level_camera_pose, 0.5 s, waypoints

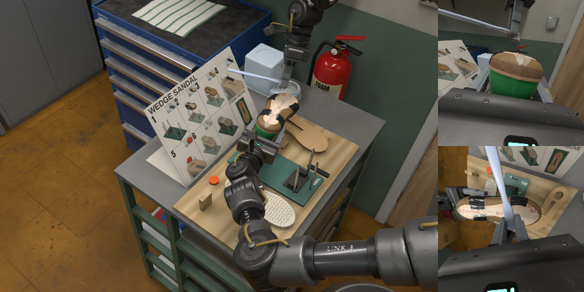R 192 776 955, -19 95 -24, 13 26 96, 17. L 147 856 852, 42 -1 91, 90 14 -41, 74. Base. Camera 1096, 0 74 67, 100 0 0
R548694489481595476513526596017 L537714463542499591590514459074 B500500500

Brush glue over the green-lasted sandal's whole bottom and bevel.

R554705499476591467511537592000 L537714463542499591590513459065
